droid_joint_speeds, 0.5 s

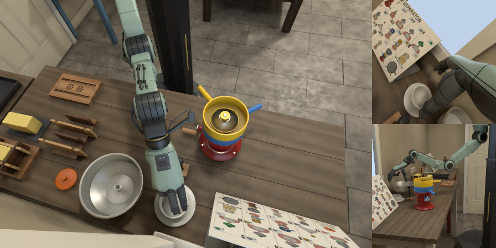R joints -63 48 69 -4 -74 4, 432 711 188, 5 8 -100, 52 85 9, 115, tips 20 -13 147, 31 125 149, 8 126 150, -13 48 79. Torso joints 598. Base. Camera 476 863 847, -27 -38 -88, -74 67 -6

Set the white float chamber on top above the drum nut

[0.08, -0.07, -0.40, 0.12, 0.45, -0.14, 0.00, 0.000, 0.000, 0.000, 0.000, 0.000, 0.000, 0.000, 0.000, 0.000, 0.000, 0.000, 0.000, 0.000, 0.000, 0.000, 0.000]
